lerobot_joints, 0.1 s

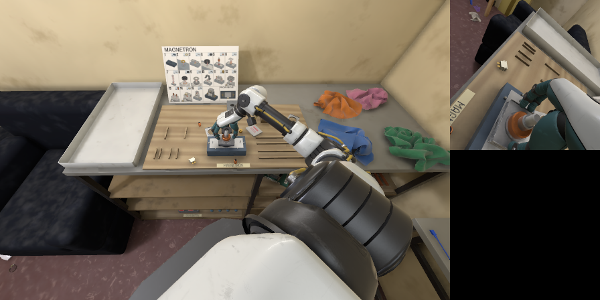R joints 5 52 102 78 -74 -41, 429 -386 102, 0 1 -100, 65 76 1, 54, tips 15 11 124, 23 79 125, 6 82 125, -10 42 56, -22 42 51. Torso joints 442. Base. Head -41 53. Camera 47 -54 677, 45 -39 -80, -65 -76 0
{"j1.pos": 5.2, "j2.pos": 52.3, "j3.pos": 101.7, "j4.pos": 77.8, "j5.pos": -73.7, "j6.pos": -40.5, "grip.pos": 56, "thumb_x.pos": 14.7, "thumb_y.pos": 11.2, "thumb_z.pos": 124.5, "index_x.pos": 23.3, "index_y.pos": 78.9, "index_z.pos": 125.2, "middle_x.pos": 6.1, "middle_y.pos": 81.6, "middle_z.pos": 125.1, "ring_x.pos": -10.3, "ring_y.pos": 42.0, "ring_z.pos": 56.1, "little_x.pos": -21.9, "little_y.pos": 41.7, "little_z.pos": 50.9, "t1.pos": 442.3, "forward.pos": 0.0, "left.pos": 0.0, "turn_left.pos": 0.0, "pan.pos": -40.7, "tilt.pos": 53.1}

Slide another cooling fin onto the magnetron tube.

{"j1.pos": 5.7, "j2.pos": 51.9, "j3.pos": 101.5, "j4.pos": 77.5, "j5.pos": -74.1, "j6.pos": -40.6, "grip.pos": 56, "thumb_x.pos": 14.7, "thumb_y.pos": 9.2, "thumb_z.pos": 124.5, "index_x.pos": 23.3, "index_y.pos": 83.9, "index_z.pos": 125.2, "middle_x.pos": 6.0, "middle_y.pos": 84.6, "middle_z.pos": 125.0, "ring_x.pos": -10.4, "ring_y.pos": 39.9, "ring_z.pos": 64.1, "little_x.pos": -20.9, "little_y.pos": 39.7, "little_z.pos": 57.9, "t1.pos": 442.3, "forward.pos": 0.1, "left.pos": 0.0, "turn_left.pos": 0.0, "pan.pos": -40.6, "tilt.pos": 53.1}
